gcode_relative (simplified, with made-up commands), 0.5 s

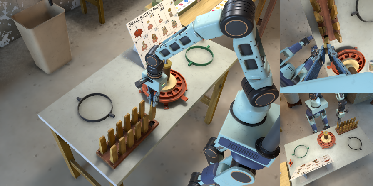R 425 105 197, 0 0 -100, 98 -20 0, 11. Base. Camera 77 817 1176, 33 -56 -76, -87 -50 -1

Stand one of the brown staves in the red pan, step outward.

G91 G1 X55.8 Y-108.1 Z43.3 A0.0 B0.0 C0.0 S0.2
